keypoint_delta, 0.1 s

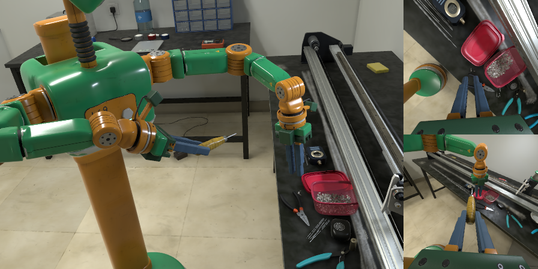R -43 431 648, 72 54 44, 53 -1 -85, 19. L 198 585 740, 9 99 -9, 73 -13 -67, 12. Camera 661, -5 52 85, 100 9 0

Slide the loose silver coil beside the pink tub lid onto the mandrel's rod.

R500500500510499484489500517 L501503501504500499504500499
